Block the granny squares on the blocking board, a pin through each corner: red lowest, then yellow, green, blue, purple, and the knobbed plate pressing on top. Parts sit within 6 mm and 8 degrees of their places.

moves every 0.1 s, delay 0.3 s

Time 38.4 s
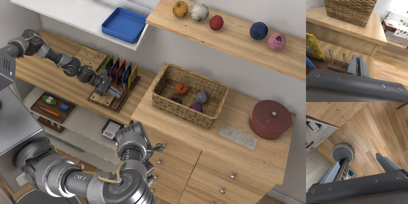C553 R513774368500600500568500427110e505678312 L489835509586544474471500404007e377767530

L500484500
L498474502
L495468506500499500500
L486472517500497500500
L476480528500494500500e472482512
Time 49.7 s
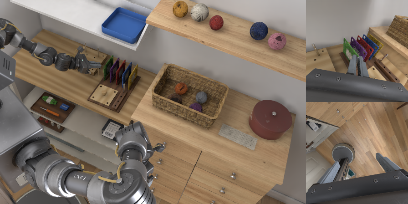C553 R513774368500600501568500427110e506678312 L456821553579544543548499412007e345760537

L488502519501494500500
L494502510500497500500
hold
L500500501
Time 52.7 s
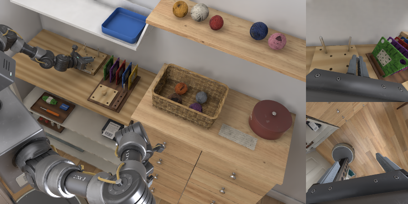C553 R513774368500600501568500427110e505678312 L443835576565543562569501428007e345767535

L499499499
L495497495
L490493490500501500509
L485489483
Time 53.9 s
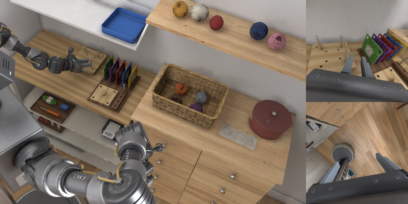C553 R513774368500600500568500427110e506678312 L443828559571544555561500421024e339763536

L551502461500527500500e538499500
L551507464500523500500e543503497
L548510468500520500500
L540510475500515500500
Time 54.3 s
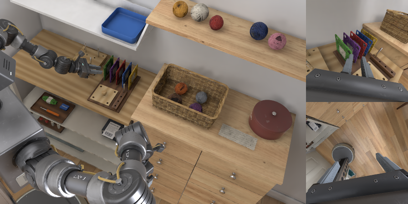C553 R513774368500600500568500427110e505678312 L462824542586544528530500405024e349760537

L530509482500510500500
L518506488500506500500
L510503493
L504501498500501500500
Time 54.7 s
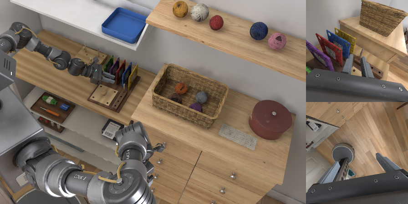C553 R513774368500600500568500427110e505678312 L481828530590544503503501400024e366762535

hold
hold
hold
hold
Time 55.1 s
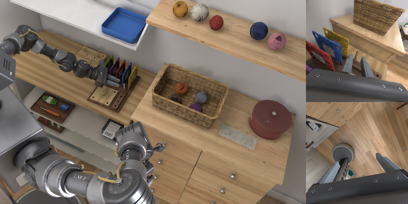C553 R513774368500600500568500427110e505678312 L486830526590544498497501400024e371764533

L504502500500500500494
L509504500
L515507500
L519509500
L519509500
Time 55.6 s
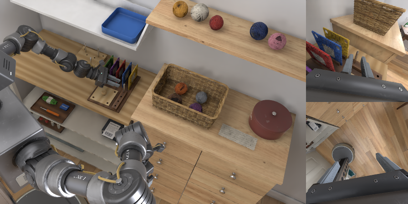C553 R513774368500600500568500427110e505678312 L487830526590544498497500400018e371764533

L516508499499500500500
L510505500
L505503500500500500482
L502501500
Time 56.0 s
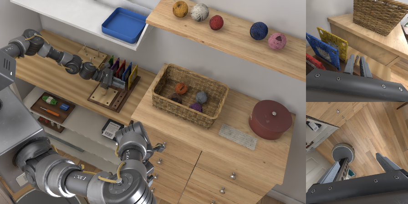C553 R513774368500600500568500427110e505678312 L494833526590544497497500400018e378767530

hold
hold
hold
hold
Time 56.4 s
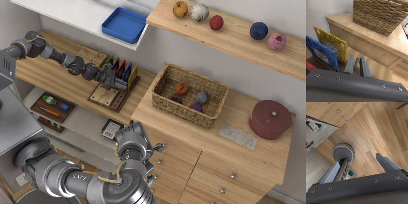C553 R513774368500600500568500427110e505678312 L496834526590544497497500400018e381768529

L500498500
L500492500
L500484500
L498475501
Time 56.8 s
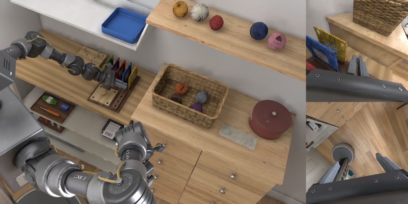C553 R513774368500600500568500427110e505678312 L496835526590544497497500400006e381769529

L494470503
L482472509500499500500
L469480515500498500500e470481514
L457487523500495500500
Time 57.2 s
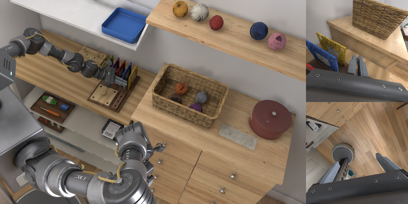C553 R513774368500600500568500427110e505678312 L496828526590544497497500400007e380765530

L451491528500492500500
L449494533499488500500
L449497535499485500500
L449500537500481500500
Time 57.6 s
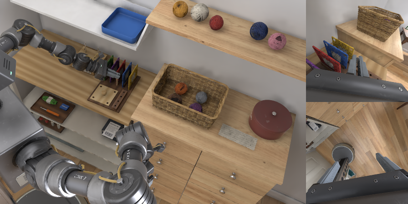C553 R513774368500600501568501427110e506678312 L483820533590544502502500400007e369758536

L449502539500478500500e461499500
L450504540500475500500e467499499
L449505542500474500500
L450507540500476500500
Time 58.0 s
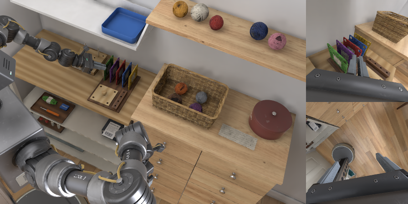C553 R513774368500600501568500427110e506678312 L463819547587544521523500403007e350756538

L450506541500479500500
L451506540501482500500
L454505539501485500500
L461504532500490500500e482495497
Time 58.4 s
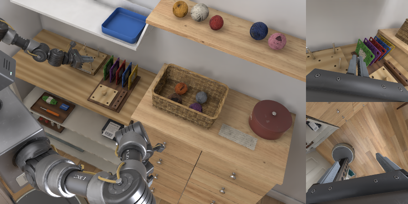C553 R513774368500600500568500427110e505678312 L444821563576544548554499416007e337756537

L469503525500495500500
L481501516500498500500
L490501508
hold
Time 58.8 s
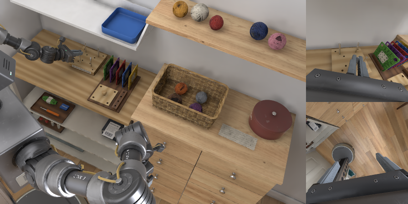C553 R513774368500600500568500427110e505678312 L427823577566544561568499426007e328756536

L499500501
hold
hold
hold
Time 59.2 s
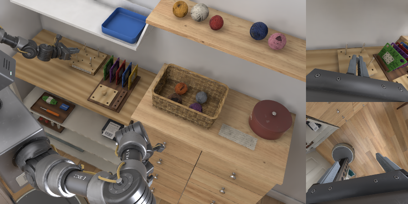C553 R513774368500600500568500427110e505678312 L423823580566544561568500427007e324754535

L500502504
L499505509
L499509512
L499512510500499500500
L500514506
L500514502
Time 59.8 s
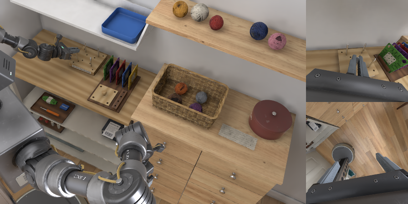C553 R513774368500600501568500427110e505678312 L423825582566544561568500427007e325755535

L500516500
L500517500
L500518499
L500520500
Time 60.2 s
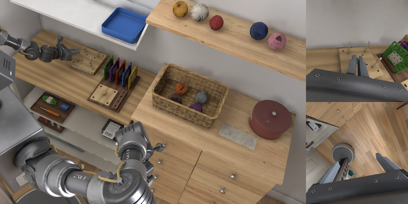C553 R513774368500600500568500427110e505678312 L423830585565544562569500428007e328758535

L500518500
L500514500
hold
hold
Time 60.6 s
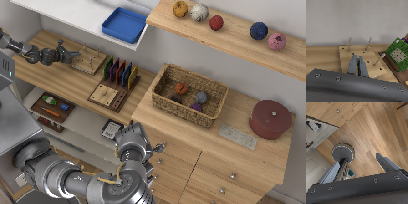C553 R513774368500600501568501427110e505678312 L423835585565543562569500428007e330762534

hold
hold
L500508500
L500505500
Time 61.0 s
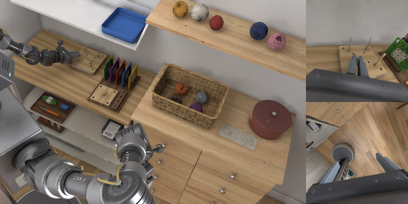C553 R512774367500600501568501427110e506678312 L423835585565542563569500428007e331763534

L500503500
L500501500499501501510
L500501499500501501508
hold
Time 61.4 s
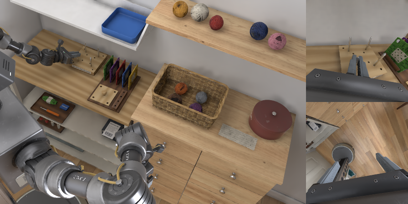C553 R513774368500600501568501427110e505678312 L423835585565543562569500428007e330762534

hold
L499498499
L495496496
L490493491500500500509
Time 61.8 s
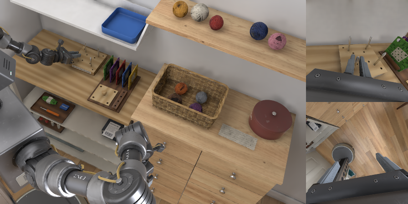C553 R513774368500600500568500427110e505678312 L423836585565544562568500427015e330762534

L486490483
L487488477500499500500e483491498
L502490472e495495500
L521495471500499499500e512505502
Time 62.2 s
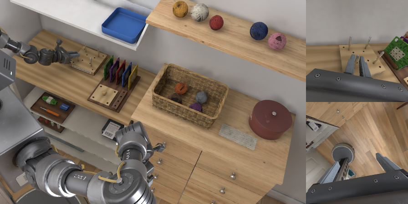C553 R513774368500600500568500427110e505678312 L420834582565544562568500427021e328761534

L538500469501497499500e529515503
L545502467501495499500e540521502
L549502465502492499500e550528499
L548501466503489498500e559531495
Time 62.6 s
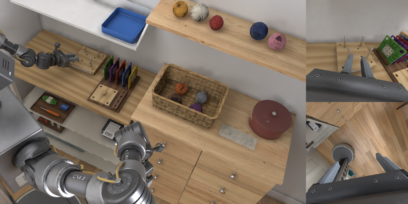C553 R512774368500600501568500427110e505678312 L423830572565543563570500428024e325759534

L549500466505484497500
L547501469506481496500
L548503470505482497500
L550502471504485497500
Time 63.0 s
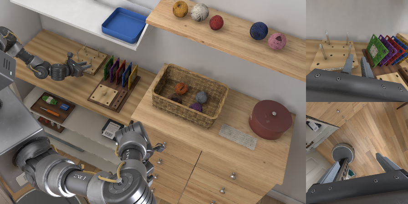C553 R513774368500600500568500427110e505678312 L441831558558540571578501437024e344769534

L552500473503489498500
L551500475503492498500
L544501480502495499500
L535501484
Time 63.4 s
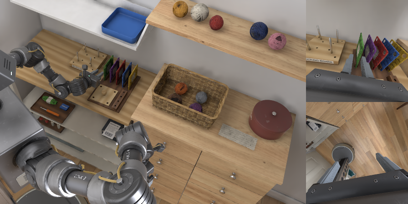C553 R513774368500600500568500427110e505678312 L460832546542533585590500456024e377781523

L523501490
L513501494
L505500498
hold
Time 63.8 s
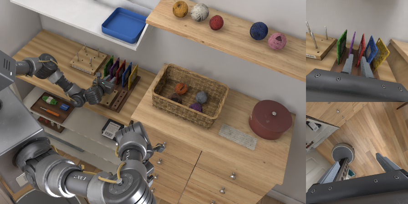C553 R513774368500600500568500427110e505678312 L477832539537531588592500461024e395786511

hold
hold
hold
L502502505500500500493
L504504509
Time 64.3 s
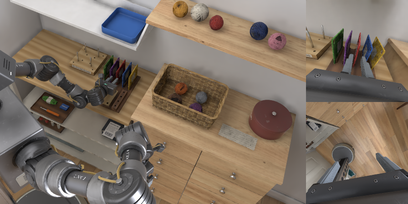C553 R513774368500600500568500427110e505678312 L479832538537531588592500461024e397787508

L505508515
L507510519
L507511519
L506509516
L504506510
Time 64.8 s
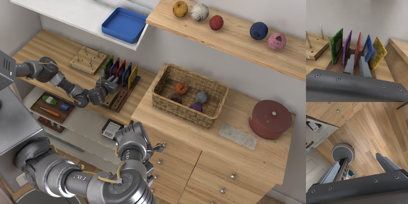C553 R513774368500600501568500427110e505678312 L480834541537531588592500461017e396790507

L502503506500500499483
L501501502
hold
hold
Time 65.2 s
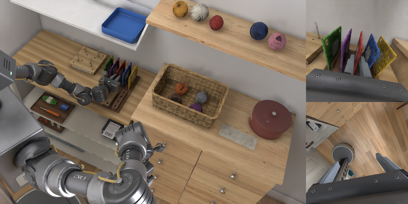C553 R513774368500600500568500427110e505678312 L483837547537531588592500461017e395793505

L500498500
L499493497
L498486494
L496475490
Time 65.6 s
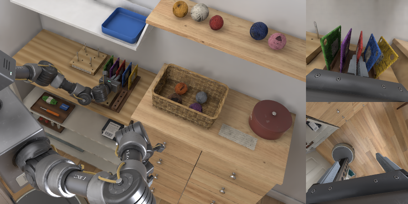C553 R513774368500600500568500427110e505678312 L483838548537531588592500461005e395793505

L495466487500500501500
L495457485502500504500
L496452485503500508500
L494450490506500514500
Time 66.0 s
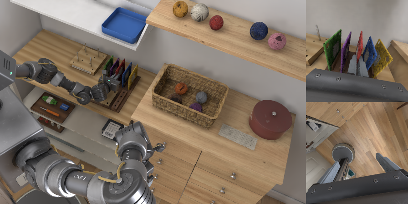C553 R513774368500600500568500427110e505678312 L482833546537531588592500461005e395790508

L490452496508499519500
L482463506510499524500
L474475515511499527500
L467489524512500529500
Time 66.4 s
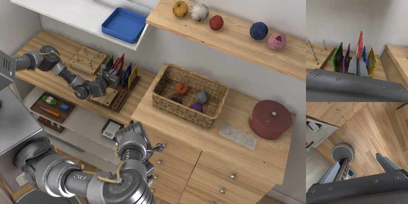C553 R513774368500600500568500427110e505678312 L480815540535531589591510460005e400774516

L463500530512500529500
L461511534512500528500
L460517536512500528500
L460520537511500527500
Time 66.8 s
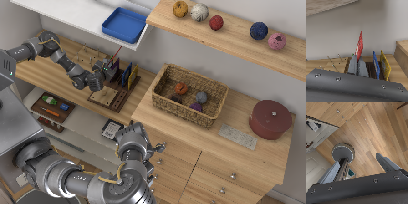C553 R513774368500600501568501427110e505678312 L472804545524527593582546465005e399760523

L460522537511500527500
L460523536511500527500
L461524535512500528500
L464523532511500527500
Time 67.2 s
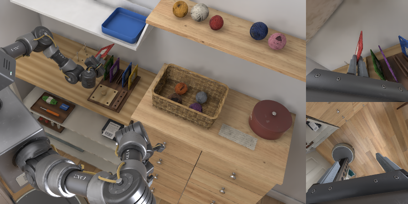C553 R513774368500600501568500427110e505678312 L456810559515519597558578476005e390759528

L467522528510500525500
L475518521508500520500
L482514514507500516500
L490509508504500510500
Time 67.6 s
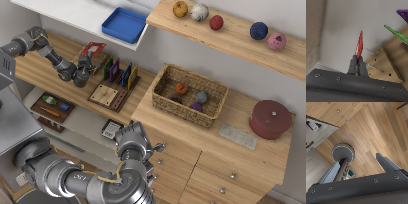C553 R513774368500600501568500427110e505678312 L441819573510508599525596490005e383761530

L495505504502499506500
hold
hold
hold
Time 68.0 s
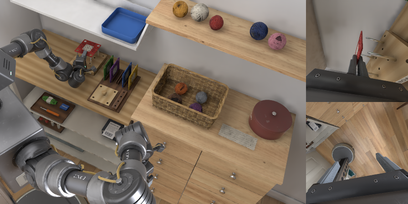C553 R513774368500600500568500427110e505678312 L433825579510500600502600500005e382764530

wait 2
L499504499500501500500
L499510499
L499516499
L500519499499500500500
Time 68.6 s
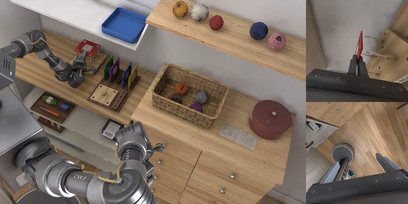C553 R513774368500600500568500427110e505678312 L433826580509500600500600500005e382765530

L500523500496500501500
L500525500493500503500
L499526501491500504500
L499524500491501504500
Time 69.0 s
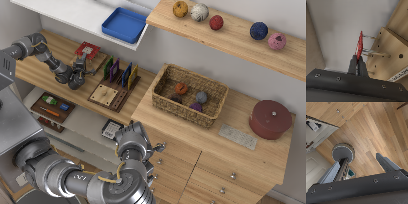C553 R513774368500600500568500427110e505678312 L433831579509500600500600500005e382769528

L499517500493501502500
L500510499496500501500
L501504500
hold
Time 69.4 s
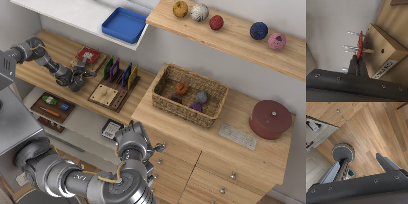C553 R513774368500600500568500427110e505678312 L433841580509511599496599489005e379775526

hold
hold
L499499500500500500510
L499499500500500500508
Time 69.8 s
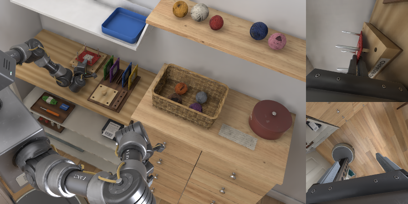C553 R513774368500600501568500427110e505678312 L433844579509515599495599486005e378777526

hold
hold
L500500499
L500499493
